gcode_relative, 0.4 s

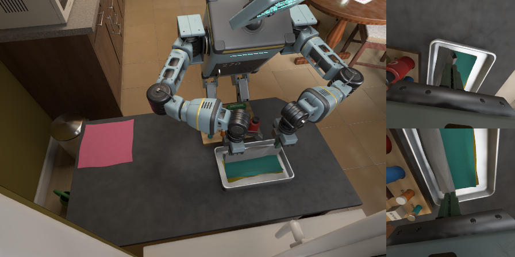R 542 -148 104, 0 -1 -100, 100 -1 0, 3. L 539 56 103, 0 0 -100, 100 0 0, 3. Base. Camera 978 -366 925, -58 8 -81, 15 99 -1

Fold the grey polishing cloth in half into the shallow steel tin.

T1 G91 G1 X22.4 Y0.2 Z-24.7 A0.0 B0.0 C0.0 S3.3
T2 G91 G1 X23.3 Y0.2 Z-24.4 A0.0 B0.0 C0.0 S3.2
